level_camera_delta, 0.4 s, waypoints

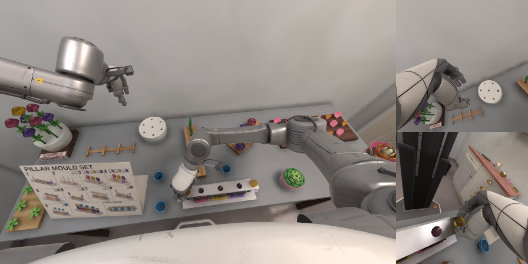R -45 669 171, 1 100 0, -63 1 -78, 22, tips 15 31 134, 26 70 135, 7 69 135, -11 45 61. L -264 403 431, 0 100 0, 28 0 -96, 40, tips 14 -23 134, 25 -79 136, 6 -79 135, -11 -43 71. Base. Head -6 55. Camera 785, 0 82 57, 100 0 0

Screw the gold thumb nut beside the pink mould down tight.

R500500498501592502486t502518494i499491497m500492496r500502500 L500500500499501500501t500500500i500499500r500500500 B500500500 E503500
